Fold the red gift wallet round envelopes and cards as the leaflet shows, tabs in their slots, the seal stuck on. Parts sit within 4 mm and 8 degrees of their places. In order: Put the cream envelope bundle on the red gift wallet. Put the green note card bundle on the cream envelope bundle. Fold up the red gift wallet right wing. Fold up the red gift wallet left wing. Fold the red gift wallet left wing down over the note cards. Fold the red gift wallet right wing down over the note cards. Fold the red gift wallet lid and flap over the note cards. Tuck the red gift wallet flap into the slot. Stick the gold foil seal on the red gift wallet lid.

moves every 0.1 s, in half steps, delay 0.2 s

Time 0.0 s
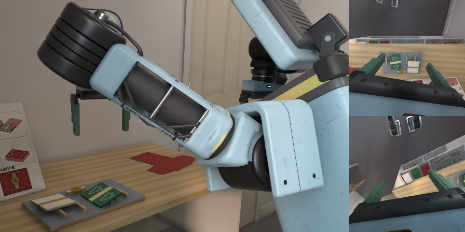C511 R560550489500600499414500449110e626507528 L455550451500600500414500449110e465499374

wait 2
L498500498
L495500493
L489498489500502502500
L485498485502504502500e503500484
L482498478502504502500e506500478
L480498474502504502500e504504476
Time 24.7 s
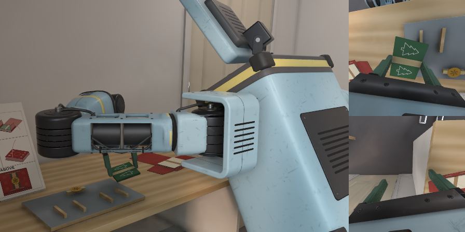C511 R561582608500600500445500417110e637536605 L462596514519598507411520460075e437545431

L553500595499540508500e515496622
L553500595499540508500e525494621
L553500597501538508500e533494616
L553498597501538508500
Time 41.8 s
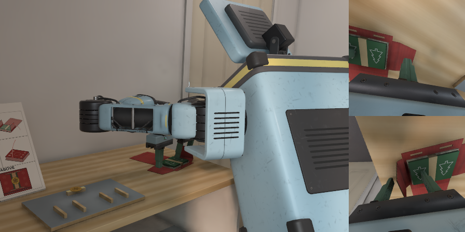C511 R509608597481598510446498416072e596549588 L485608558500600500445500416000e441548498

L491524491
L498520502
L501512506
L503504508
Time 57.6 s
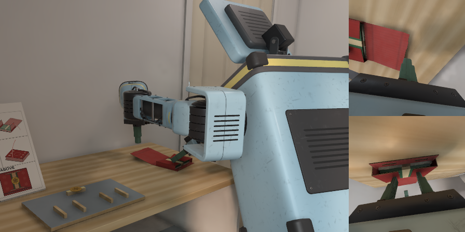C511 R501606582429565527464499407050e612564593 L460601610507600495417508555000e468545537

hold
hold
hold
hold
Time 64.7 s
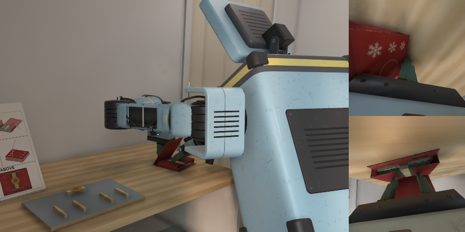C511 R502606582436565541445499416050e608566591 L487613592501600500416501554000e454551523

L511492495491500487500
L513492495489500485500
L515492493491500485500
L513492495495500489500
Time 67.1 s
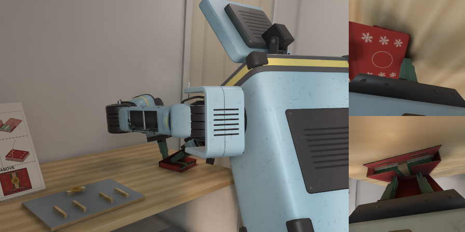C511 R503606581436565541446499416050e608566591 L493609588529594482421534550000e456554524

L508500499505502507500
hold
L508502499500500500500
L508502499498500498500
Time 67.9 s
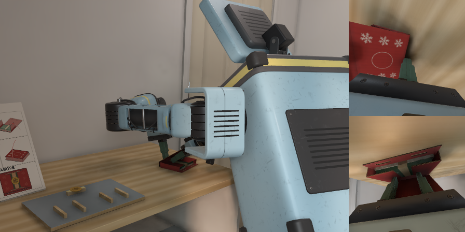C511 R503606581436565541446499416050e608567591 L493609588524596485419528551000e455552523

R502522498511502511500e496482504 L511500495496500496500
R502522500509502509500e483442510 L508500497497500494500
R502524502504502502500e483452506 L506496497497500494500
L506492497497502494500
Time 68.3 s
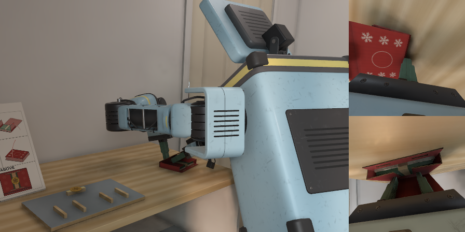C511 R503606581430556545445499416050e609566591 L493609587524596485419529551000e455552523

R504524502499502494500 L511490495496502496500
L515486493
R502524504 L515488493500500498500
L513490495500500500500
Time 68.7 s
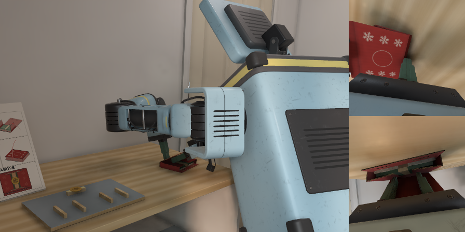C511 R503606581428552546445499416050e608560593 L494609587526595483420531551000e455553523

L512496497502502502500
L512502497502502502500
hold
hold
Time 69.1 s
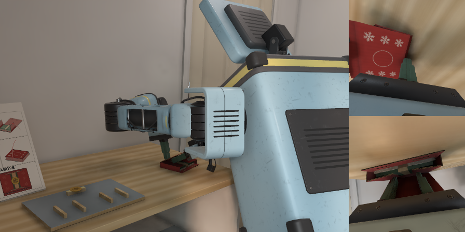C511 R503606580428552546445499416050e608560593 L494608586523596485418527551000e455552523

L510504497
hold
hold
L508502499497502494500
L506500501
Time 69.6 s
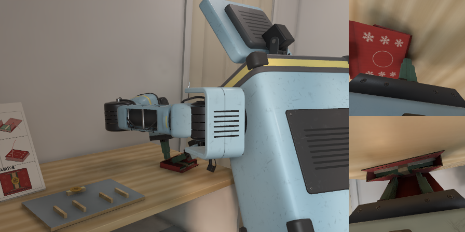C511 R503606580428552546445499416050e608560593 L494608586522597486418526551000e454552523

L506496501
L506492501
L506488499498500496500
L508486499
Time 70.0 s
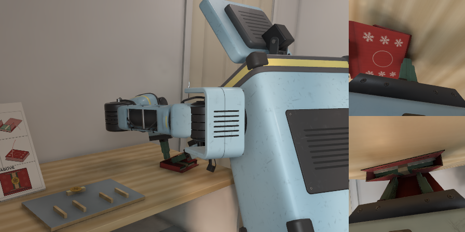C511 R503606580428552546445499416050e608560593 L494608587523596485419527551000e455552523

L508486499
L508486499
L508488499
hold
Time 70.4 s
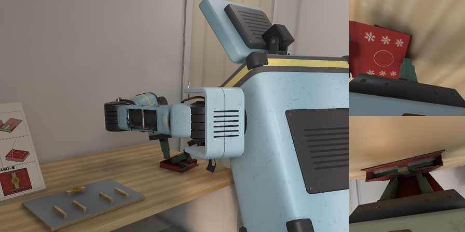C511 R503606580428552546445499416050e608560593 L494608587523596485419527551000e455552523

L510490497
L513492495
L514494495
L515498493
L517500494498502496500
L517502494498502498500
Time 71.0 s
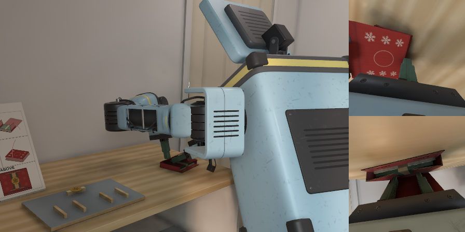C511 R503606580428552546445499416050e608560593 L494608586523596486418527551000e454552522

hold
hold
hold
hold
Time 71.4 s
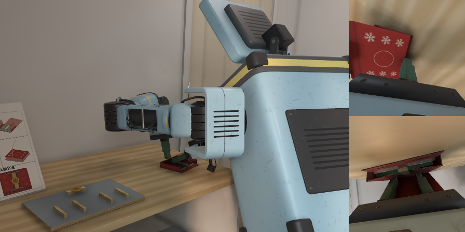C511 R504606580428552546445499416050e608560593 L495608586521597487418525551000e454552522

hold
L510502497497502494500
L506502501495502491500
L502500502493500489500
L497498506493500489500
L495496506495502489500
L495494506495500489500
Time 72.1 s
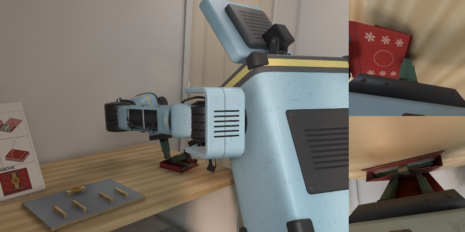C511 R503606580428552547445499416050e608560593 L494608586524596484419529551000e455552523

L497490506495500489500
L498492504495500491500
L498494504496500496500
L500494502498500498500
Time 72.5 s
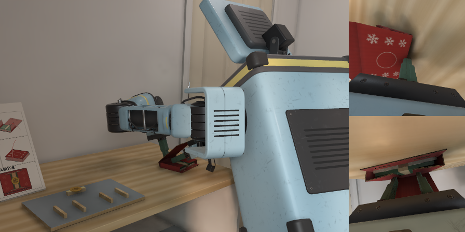C511 R503606581428552547445499417050e608560592 L493607587531593481422536550000e456553524

hold
hold
hold
hold
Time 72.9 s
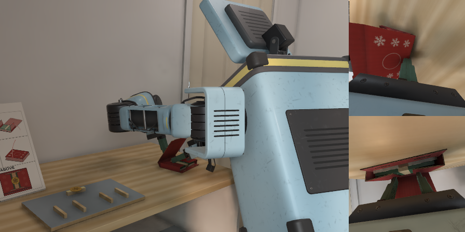C511 R503606581429552547445499417050e608560592 L493605587533592479422539550000e456553525

hold
L496504502498500498500
L496506502
L502506498498500498500
L509504495
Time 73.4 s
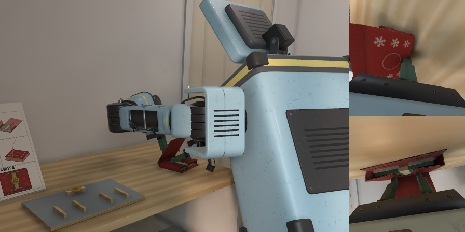C511 R503606581429552547445499417050e607560592 L493606587534592479423540549000e456553525

L511504493
L511506495
L511506495
L508506497e498496498
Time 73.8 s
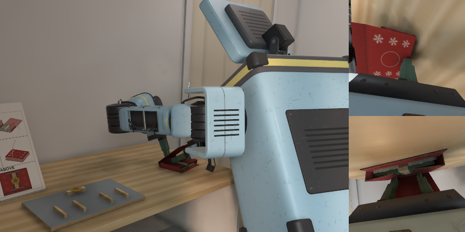C511 R503606581429552547445499417050e607560592 L495606586534591478423540549000e456554524

L506508497
L506510497
hold
hold
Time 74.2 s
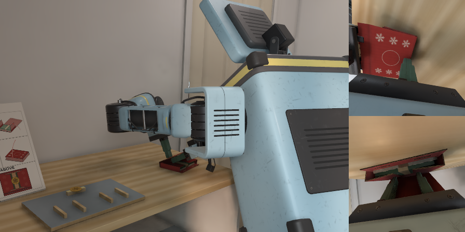C511 R503606581428552547445499417050e607560592 L496606585534592478423540549000e456553524

hold
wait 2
R508504499 L500514500
R517488492497502492500 L500518500500500500500
R532484481495502491500 L500520500503500506500
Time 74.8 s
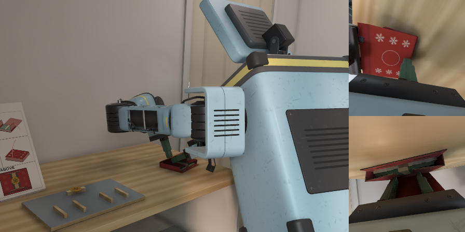C511 R503606581428552547445499417050e608560592 L496606585534591478423540549000e456553524

R547486468493502487500 L504520498509500515500
R558492461488500481500 L506520497512500521500
R556496459482500474500 L506522497516500526500
R552494463481500472500 L504522496514500525500
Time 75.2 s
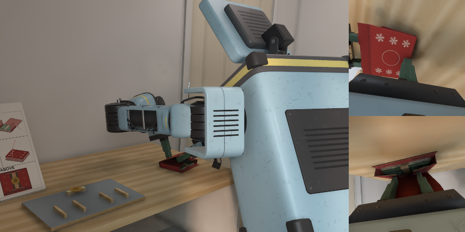C511 R510604576433558546444500417050e610557594 L496607586530594481421535550000e455553523

R543490466479500470460 L504522496512500521500
R532486475479500468460 L504520496509500515500
R520484482479500468460 L504520496505500509500
R504486496479500468467
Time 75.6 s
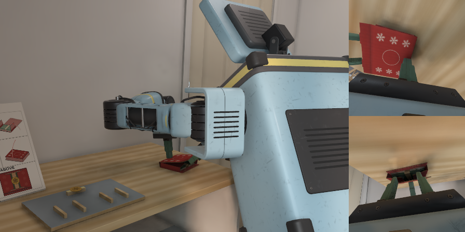C511 R521602568446575537444500417047e611550595 L496607585513599492416515553000e454550522

R491492507479500468500
R487498511479502468500 L504518498498502500500
R487502509479502470500
R489506507479500472500
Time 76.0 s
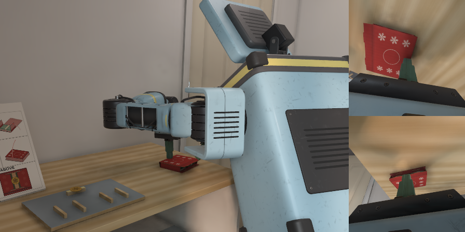C511 R523599566466591524444501417000e607544594 L496607585509600495416510553000e453550521

R491508505482500474500
R496506504489500485500
R498502502
hold
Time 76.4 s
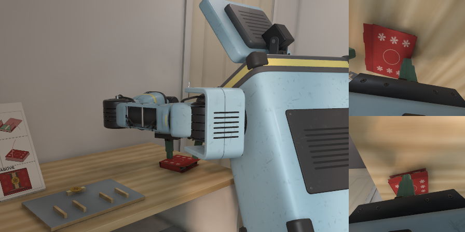C511 R521600568486599510444500417000e600544591 L497607585508600495416510553000e454550522

R500500502500500500500
hold
R498502502
hold
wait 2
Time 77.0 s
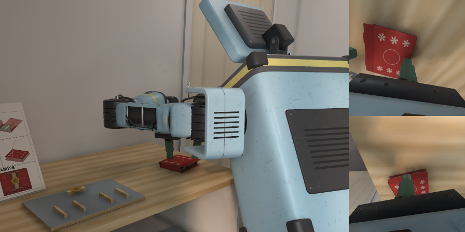C511 R520600568488599508444500417000e599544590 L497607585508600495416510553000e454550522

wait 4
R499512508498498496500
R499524512497498494500
R497532508495498493500
R500536502
R500536500498500498500
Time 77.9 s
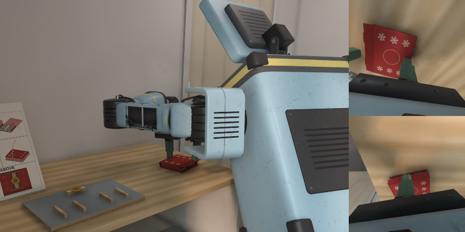C511 R520603569491599507445500417000e599546590 L497607585508600495416510554000e454550522

R502530502
R502528502
R500526502
R498514504
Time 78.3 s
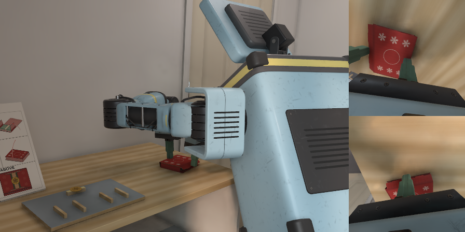C511 R520609569492600505445500417000e598549589 L497607585508600495416510554000e454550522

R493500505
R491496507
R489496509
hold
